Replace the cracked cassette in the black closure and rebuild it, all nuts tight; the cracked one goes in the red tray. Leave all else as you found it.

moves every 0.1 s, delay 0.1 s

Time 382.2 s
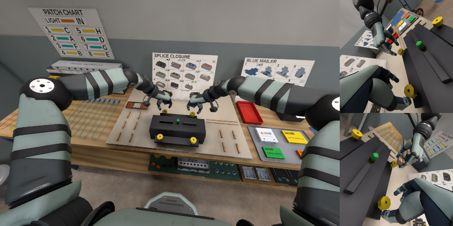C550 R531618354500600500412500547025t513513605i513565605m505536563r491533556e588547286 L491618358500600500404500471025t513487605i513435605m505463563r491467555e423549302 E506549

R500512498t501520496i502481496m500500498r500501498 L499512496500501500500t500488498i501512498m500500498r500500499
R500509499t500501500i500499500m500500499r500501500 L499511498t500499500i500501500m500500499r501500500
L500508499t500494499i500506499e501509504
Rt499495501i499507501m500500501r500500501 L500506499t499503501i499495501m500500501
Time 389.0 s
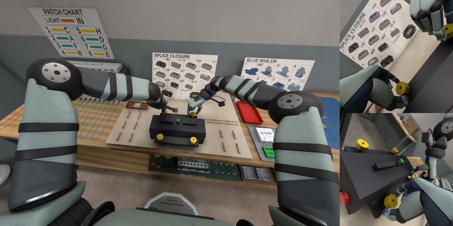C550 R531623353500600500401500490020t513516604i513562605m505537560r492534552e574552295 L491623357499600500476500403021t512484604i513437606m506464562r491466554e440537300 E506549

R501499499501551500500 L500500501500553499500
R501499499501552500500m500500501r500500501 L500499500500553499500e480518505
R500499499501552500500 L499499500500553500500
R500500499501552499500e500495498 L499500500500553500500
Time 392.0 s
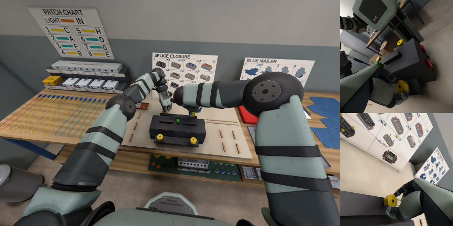C550 R531623353500600500562500579013t514522604i513557605m505537558r492534552e549539291 L491624358500600500449500586012t512476604i513441605m506464560r491466554e460570310 E506549

R500499499500458500500m500500497r500500498 L499498498500458500500t502487497m500500497r500500498
R501500499500451500500 L499498499500451500500i501513497r500500498
R501500499500448501500t500514496m500500498r500500498 L499498499501447500500m500500497r500500498
R501500499500448501500 L499498499501447499500
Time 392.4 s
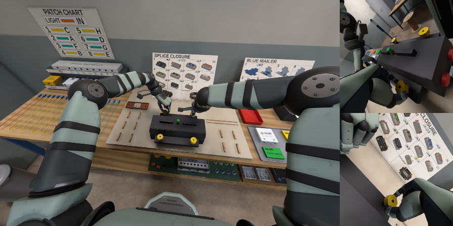C550 R531623353501600500504500600013t513522604i512557605m505537555r492534550e565534287 L491624357499600500408500539012t512477604i513441605m506463557r491466551e443554308 E506549

R500500499500448501500m500501498r500501498 L499498499500448499500t503487496m500500497r500499498
R500500499500447500500e529518499 L499498499500448499500
R500499499500447500500 L500498500500447500500
R501499499500447500500 L500498500501447500500m500499499r500499498
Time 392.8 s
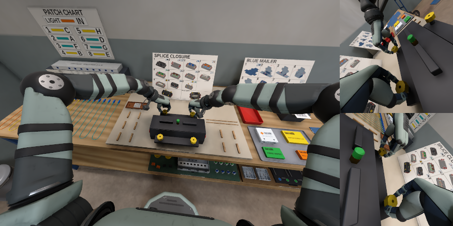C550 R531623353500600500428500569013t513522604i512557605m505538553r492535548e583540285 L491624357500600499410499456012t512477604i513442605m506463554r491465549e426543300 E506549

R500499499500447500500r500501499 L500498499501448500500e514482494
R500499499500447500500 L500499499501448499500
R500499499500448500500 L501499499501447499500
R500499499499448500500 L501499499500447500500
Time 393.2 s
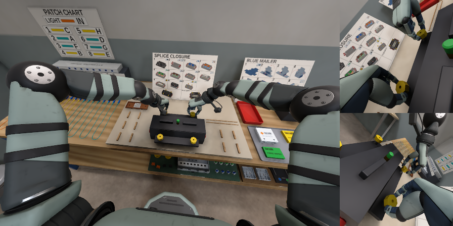C550 R531623354500600501400500501013t513522604i512557605m505538553r492536547e577548292 L490624357500600500464500407012t512478604i513442605m506463553r491464547e435536299 E506549

R500499499499448500500 L501499500500447500500
R500499499500450500500 L501499500500449500500
R500498499500456500500t499513497 L501499499500455500500i501510497r500500499
R500498499500467499500 L501500499500466500500
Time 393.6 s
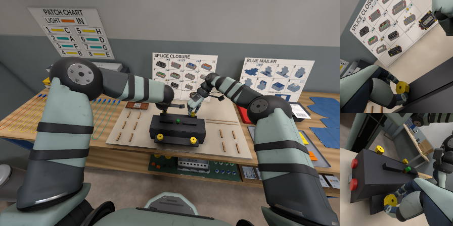C550 R531623354499600500419500441013t514522604i512557605m505538553r492536547e565559299 L490624357500600500527500404013t512478604i513443605m506463553r491464547e452536300 E506549

R499498498500483499500 L500500499500481500500
Rt498511497 L500499499
R500499497500500500500
R500499498
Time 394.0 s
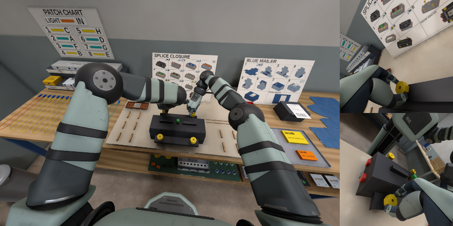C550 R531623354500600500435500424013t514523604i512558606m505538553r492536547e557570301 L490624357500600500549500413013t511478604i512443605m506463553r491464547e462539300 E506549

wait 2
Rt499508498i502489497 Lt502490498i501507499
Rt500502500i501497500 Lt500498500i500502500
Rt500499500i500501500 Lt500501500i500499500
L500500499500501500500
R500499497500501500500t500499500 L500500499t501500500i500499500
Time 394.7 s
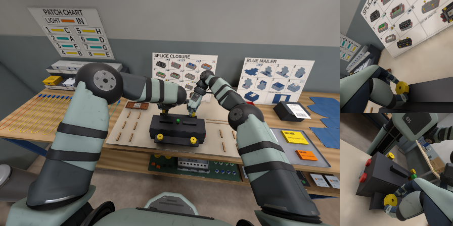C550 R531623354500600500435500424015t514522605i512560606m505538553r492536547e556570301 L491624357500600500549500413015t511480604i512441605m506463553r491464547e462539300 E506549

R500499497500502500500t500499500i500500499 L500499499500501500500t501501500i500499500
R500499497500503500500t500496500i500503500 L500499499501502500500t500503500i500497500
R500499497500507499500t499495500i500504500m500499503r500499503 L499499499501506500500i500498500
R500499497500520499500i500503500m500499506r500499504 L499499499500520500500t500503500i500499500m500500502r500501502
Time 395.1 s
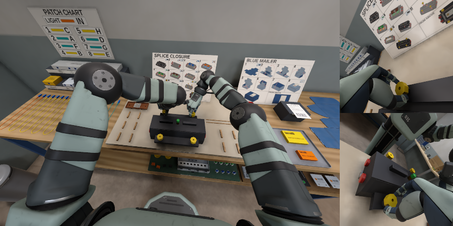C550 R531623354500600500432500426018t514519605i512562606m505538553r492536547e557569301 L491624357500600500546500411018t511481604i512439605m506463553r491464547e461539300 E506549

R500499497500535500500i501500500m500499506r500499504 L499499499500534500500t501502500m500500505r500501504
R500499497500545500500i500499500m500500505r500499505 L498499499500544500500r500501504
R500499498501549500500m500500504r500499504 L498499499500547500500i500499500m500500505r500501505e447500500
R500499499501550500500i500499500e535472479 L499498500500549500500m500500504r500501505
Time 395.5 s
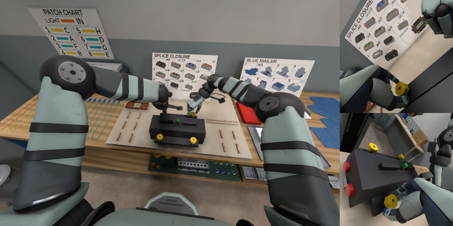C550 R531623353501600499405500470021t513516605i513563606m505536560r492534553e568555297 L490624357500600500497500400020t512484604i512439605m506463558r491465550e448535299 E506549

R500500499501551500500r500500502 L499499500500550500500m500501504
R500500498500551500500 L499499500500550500500
R500499499501551500500 L500499500500550500500r500500501
R500499499501550500500 L500499500500550499500
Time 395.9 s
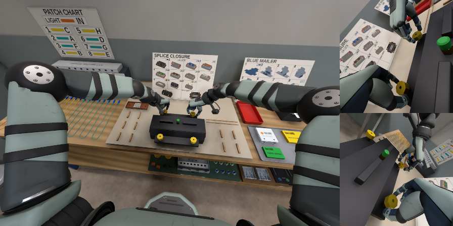C550 R531623353500600499409500542021t513516605i513563606m505536562r492534555e582544288 L491623357499600500433499426020t512484604i512438605m506464562r491466555e430538298 E506549

R500499499501550500500 L500500500500550499500
R500500499501551500500 L499500500500550500500
R499499499501551500500 L500500499500549500500
R500499499500551500500e464492510 L501499498500549500500
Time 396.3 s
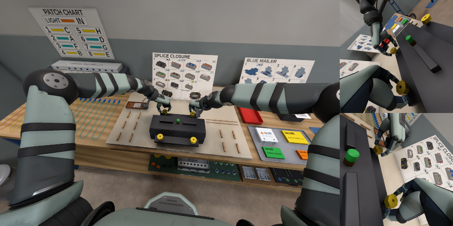C550 R531623353500600500461500592021t513516605i513562606m505536562r492534556e581538284 L491623358500600500401500489020t512484604i512438605m506464562r491466555e430544302 E506549

R499499499500550500500 L501500498500550500500
R499499500501551499500 L501500498500550500500
R499499500501550499500 L500500497500548501500
R498499499500544500500 L500499497500542501500
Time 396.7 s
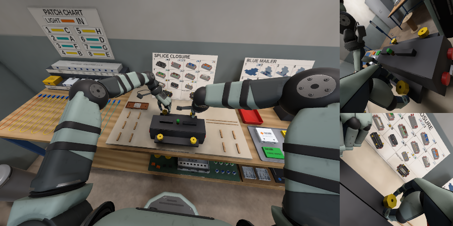C550 R531623353500600500531500595021t513516605i513562606m505536562r492534556e564535288 L491623358500600500418500557020t512484604i512438605m506464562r491466555e443554308 E506549

R499500498500536500500 L500499497500534501500
R499500497500521500500 L500499496500520500500
R500500498500508500500
hold
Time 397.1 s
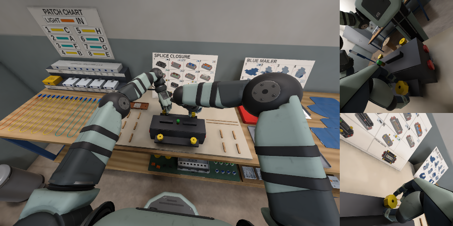C550 R531623353500600500568500573021t513516605i513562606m505536562r492534556e548539291 L491623357500600500448500585021t512484604i512437605m506464562r491466555e456567310 E506549

hold
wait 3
R500500499
hold
hold
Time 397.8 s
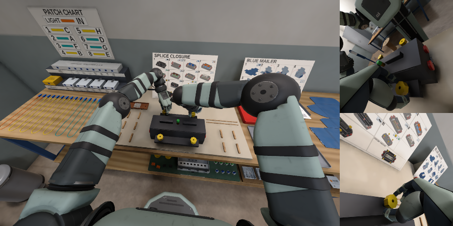C550 R531623353500600500568500573021t513516605i513562606m505536562r492534556e548540291 L491623357500600500447500585021t512484604i512437605m506464562r491466555e456567311 E506549

hold
R501499499t500504500i500495500 L501500497t501496500i501503500
Rt500505500i500494500 Lt501495500i501504500
Rt500505500i500494500 Li500504500
R501500499500499500500t500505500i500494500 Lt500496500i500504500
Rt500503499i500496499 L500500497500499500500t500499500i500504500
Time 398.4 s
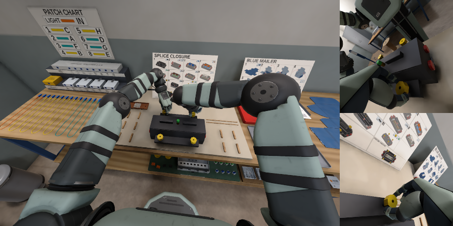C550 R531623353500600500568500574015t513520605i513558606m505536562r492534556e548540291 L491623357500600500447500585015t513480604i513441605m506464562r491466555e456567311 E506549

R501499499500499500500t500508498i501491497m500500499r500500498 Lt500497499i500503499
R500500499500497500500t501514496i502486495m500500497 L500499498500497500500t501491498i501507498m500500498r500500498
R500499499500493500500t501514496i502486495r500500497 L500499498500493500500t501486497i502512497m500500497
R501499499500480500500t501515496i502486496m500500497 L499499498500480500500t501486497r500500497
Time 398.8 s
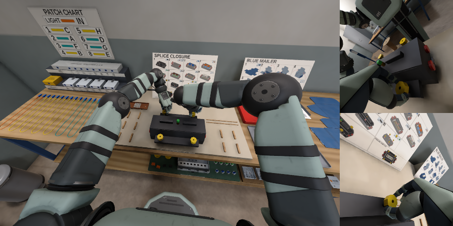C550 R531624353500600500566500575013t513521604i513556605m505537561r492534554e549539291 L491624357500600500445500584013t513479604i513442605m506464562r491466555e455567311 E506549

R501499499500466500500m500500497r500500498 L499499498500466500500i501513497m500500497
R501499499500456500500t500514496r500500498e549493491 L499499498500456500500t502487496m500500497r500500498
R501499499500451500500m500500497r500500498 L500499499500452500500r500500498
R501499499500449501500 L500499499500451500500m500500497r500500498e463474486
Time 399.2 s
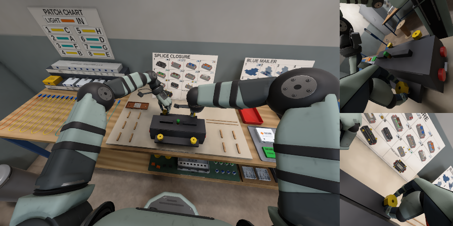C550 R531623353500600499520501598013t514521604i512556605m505537557r492534551e568536288 L491624357500600500411500546012t511478604i512442605m506464557r491466552e441551307 E506549

R501500499500449501500m500500498r500500498 L499498499500450500500
R501499499500449501500 L499498499500451500500m500500497r500499498
R501499499500449500500m500501498r500501498 L499498499500451500500
R501499499500448500500 L499498499501450500500
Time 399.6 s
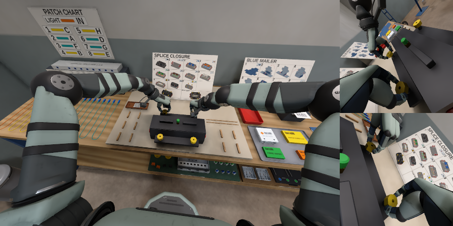C550 R531623353500600500449500586013t514522604i512557605m506537555r492534549e582539284 L491623357500600499403500476012t512478604i512443605m506464554r491466549e429543301 E506549

R501499499500448501500 L499498499501450500500m500499499r500499498
R501499499500448501500 L499498499501451500500
R501499499500448500500t499513497i503485496r500501499 L500499499500451500500
R501499499500449500500 L500499499500451499500e534493503
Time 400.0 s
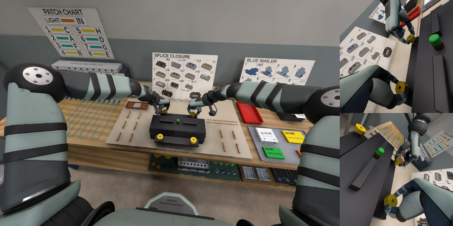C550 R531623353500600501404500529013t514522604i512557605m506538553r492535548e580545289 L491623357500600500442499418012t513478604i512442605m506463553r491464547e433536298 E506549

R500499499499449500500 L500499498500450500500
R500499499499449499500 L501499498500450500500
R500498499500450499500 L501499498500451500500
R500498498500456500500 L500499498500457500500
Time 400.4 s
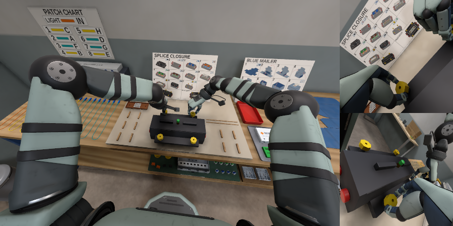C550 R531623354500600500409500458013t514522604i513558606m506538553r492536547e566558298 L491623357500600500510500400013t512478604i512443605m506463553r491464547e452536299 E506549

R500498498500464500500 L500499498500465500500
R500498498500479499500 L500499498500480500500
hold
L500499499500499500500
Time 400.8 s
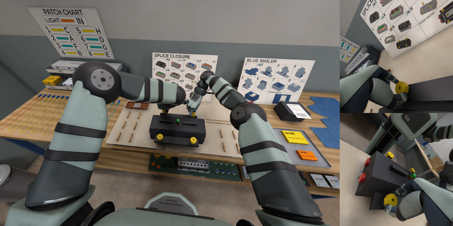C550 R531623354499600500434500425012t514523604i513558606m506538553r492536547e557569301 L491623357500600500548500412013t512478604i512442605m506463553r491464547e462538299 E506549

hold
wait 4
L500499500
hold
hold
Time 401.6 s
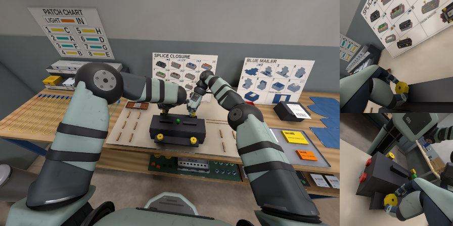C550 R531623354500600500435500424012t514523604i513558606m506538553r492536547e556570301 L491623357500600500549500413013t512478604i512443605m506463553r491464547e462538299 E506549

Rt499508498i501487497 Lt502490498i502510497
Rt499503499i500496499 Lt501497499i501503499
R501498498500501500500t500499500i500501500 L500499499t500501500i500499500
L500499499500501500500
R500499497t500499500 Li500499500
R499499497500502499500t500498500i501500500 L500499499500501500500t500501500i500499500
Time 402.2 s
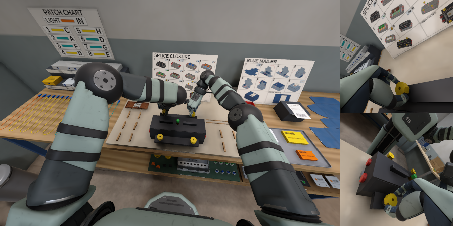C550 R531623354500600500435500424015t514522604i513561606m506538553r492536547e556570301 L491623357500600500548500412016t512480604i512441605m506463553r491464547e462538299 E506549

R500499497500503500500t500497500i500502500 L500499498500502500500t500503500i500497500
R500499497500507500500t500495500i500503499m500499503r500499502 L500499498500506500500i500497500
R500500497500519500500m500499506r500499504 L499499499500520500500m500501502r500501502
R500500497500533500500t499497500i499500499m500499506r500499504 L499499500500534500500t501501500m500500505r500501504e462493501
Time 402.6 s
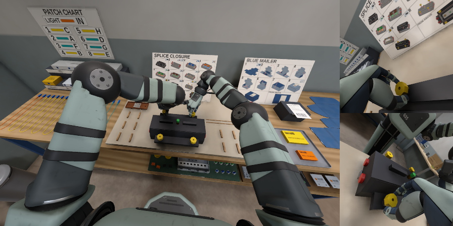C550 R531623354500600500429500430019t513518604i513563606m506537555r492535548e558568301 L491623357500600500542500409019t512483604i512438605m506463553r491464547e461538299 E506549

R500499497500544500500m500500505r500499505 L498499499501544500500m500500506r500501504
R500499498500549500500m500500504r500499504 L498498499501549500500m499500505r500501505
R500499498501551500500e535470479 L499498499500551500500m499500505r500501505
R500499499501551500500r500500502 L499499500500552500500
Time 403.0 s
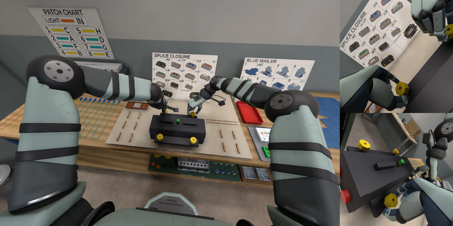C550 R531623354500600500400500496021t513517604i512563605m506536562r492534554e576549293 L491623357499600500470499405020t513483604i512438605m505463560r491466553e438535298 E506549

R500499499501551500500 L499499501500553500500m500500502
R500500499500551500500 L500499501500553500500
R500500499500551500500 L500500500500552500500m500500501
R500499499501551499500 L500500499500552500500
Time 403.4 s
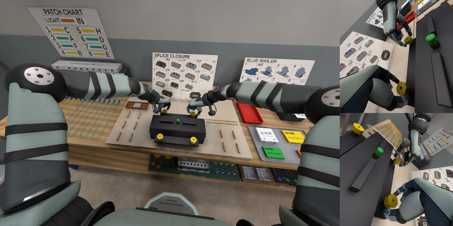C550 R531623354500600499418500557021t513517604i512563605m506536562r492534555e583542286 L491623358499600500417499444020t513483604i512438605m505463562r491467555e429539299 E506549

R500499499501551499500e488488499 L500500499500552500500
R500499499501551500500 L500500499500553500500
R500500499501551500500 L501500499500553500500
R499499499501551500500 L501500498500552500500
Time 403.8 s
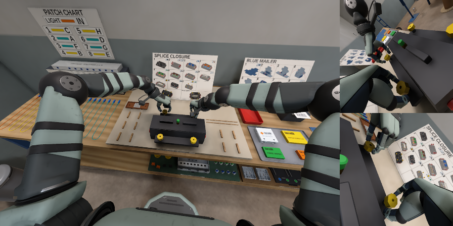C550 R532623353500600500478500598021t513517604i512563605m506536562r492534555e579537285 L491623358500600501401500516020t513483604i512438605m505464562r491467555e434546304 E506549

R499499499500551500500 L500500497499551500500
R499499499500551499500 L500499497499551500500
R499499499500543499500 L500500497500543501500
R498499499500534500500 L500500497500533501500e541545501
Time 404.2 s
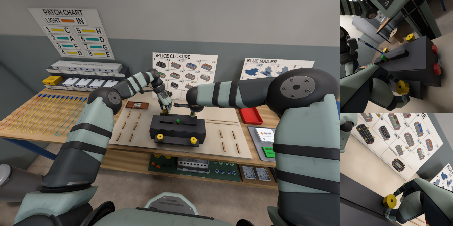C550 R532623353500600500553500585021t513517604i512563605m506536562r492534555e554537290 L491623358500600500443500582020t513483604i512438605m505464562r491467555e455566310 E506549

R499500498500523500500 L500499496500523501500
R499500498500512500500 L501498495500512500500
hold
hold
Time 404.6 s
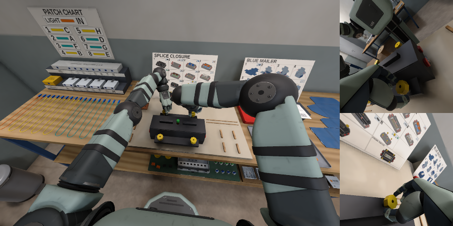C550 R531623353500600500570500571021t513517604i512563605m506536562r492534555e547540291 L491623358500600500462500592020t513483604i512437605m505464562r491467555e464576310 E506549

hold
hold
Rt500501500 Lt500499500i500501500
Rt500504500i500496500 L499499497t500496500i500505500e505509499
R501500499500499500500 L499499497500499500500e506511498
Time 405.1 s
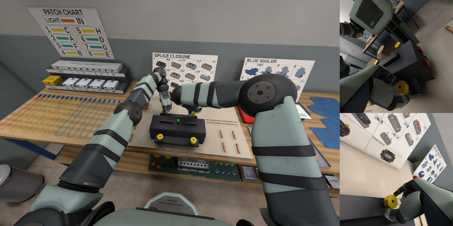C550 R531623353500600500570500571021t513517604i512563605m506536562r492534555e547540292 L491623358500600500461500592020t513483604i512437605m505464562r491467555e464576310 E506549

Rt500504500i500496500 L499499496t500496500i501500500e503507499
Rt500504500i500496500 Lt500497500i500499500e498499500
R500499499500499500500t500499500i500496500 L499499497500499500500t500497501e495492501
R500499499500497500500i500496500 L499499497500497500500t500497500e492486502
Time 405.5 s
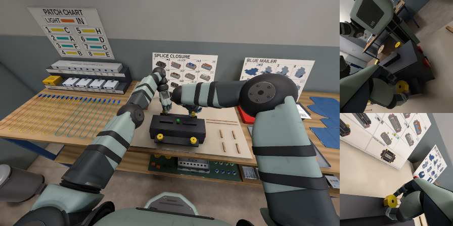C550 R531623353500600500569500572015t513520605i512558605m506536562r492534555e548540292 L491623358500600500461500592015t513478604i513438605m505463562r491467555e464577310 E506549

R500499499500494500500t500504500i500498500 L499499496500494500500t500496500e486483503
R500500498500483500500t500510498i501493498m500500499r500500499 L499499497500483500500t500496500
R501500498500472500500t501515497i502488497m500500497r500500497e530493495 L499499497500472500500t500498499i500503499
R501499499500463500500t501515496i503487496 L500498497500462500500t501494498i501509498m500500498r500499499
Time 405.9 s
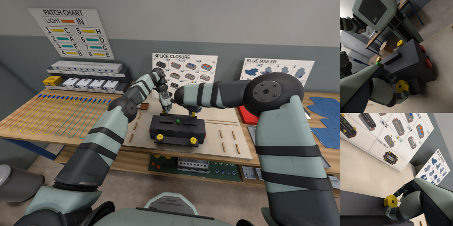C550 R531624353500600499560500580014t513520605i512557605m506536562r492534555e551539291 L491624358500600500450500587013t513476605i513437606m505463562r491467555e458570310 E506549

R501499499500456501500i502486496m500500497 L500498497500454500500t502489496i502515497m500500497r500500497
R501499499500451501500m500500497r500500498 L500498498500450500500t502486496
R501500499500449501500r500500498 L500498499500448499500m500500497r500500498
R501499499500448500500m500500497r500500498 L500498499501448499500r500500498e462477485
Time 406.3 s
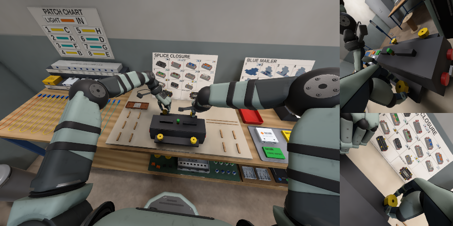C550 R531623353500600499504501600013t514521604i512556605m506536558r492534552e569535287 L491623358499600499409500541011t512476604i513440605m505463560r491466553e442552307 E506549

R501499499500448500500 L500498499501448500500t503486496m500500497r500500498
R501500500500448501500t499513496m500500497r500500498 L500498499500448500500r500500498
R501499500500448501500 L500498499500448500500
R501499499500448501500 L500498499501448500500m500500498r500499498
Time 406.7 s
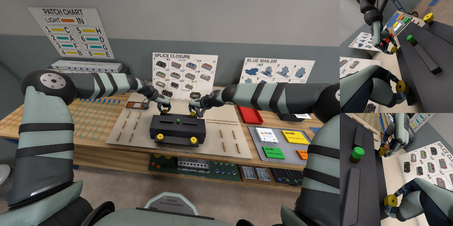C550 R531623354500600500428500570013t514522604i512557605m506536554r492534550e583541285 L491623357500600499409499459012t513476604i514440605m505463557r491466550e427541300 E506549

R501499499500448500500m500501499r500501498 L501498499501448500500
R501499499499448500500 L501499499501448499500
R500499500499449500500 L501499500501448499500m500500498r500499498
R500499499500449500500 L502499500500448500500
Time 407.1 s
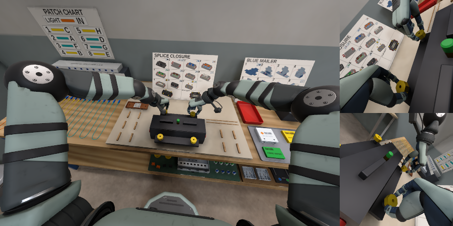C550 R531623354500600500401500512013t514522604i512557605m506537553r492535548e579546290 L490623357500600499453499412012t513476604i514441605m505463555r491465549e433537298 E506549

R500498499500448500500r500501499 L502499500500448500500
R500498499500452499500 L502499500500451500500m500499499r500499499
R500498499500459499500 L501500499500458500500
R499498499500472499500 L501500499500470500500
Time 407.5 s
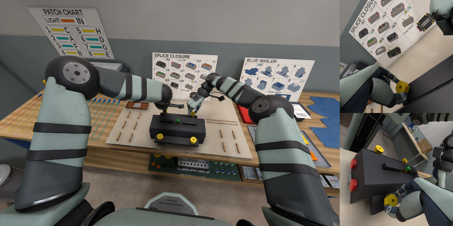C550 R531623354499600500418500443013t514522604i512557605m506537553r492536547e564561299 L490623357501600500524499403012t512477605i514441605m505463553r491464547e453536299 E506549

R499498498499487499500t498511497 L500500499500485501500
hold
L500500500t504484495
L500500500500500500500
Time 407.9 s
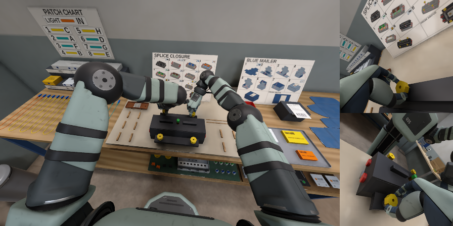C550 R531623354500600500435500424012t514523604i512558605m506537553r492536546e556571302 L491623357500600500549500413012t512477604i514441605m505462553r491464547e462538299 E506549

R500499497500500500500 Lt504485496
hold
Rt499512497i503484495
hold
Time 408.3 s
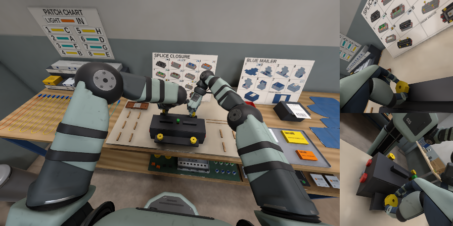C550 R531623354499600500436499423013t513522604i512558605m506537553r492536546e556571302 L491623357500600500549500413012t512477604i514441605m505462553r491464547e462538300 E506549

Rt500507499i502490498 Lt503491498i500506499
R500498499t500502500i500499500 Lt500498500i500501500
R500498499500501500500t500500499i499501500 Lt500501500i500499500
Rt500499500 L500500501500501500500
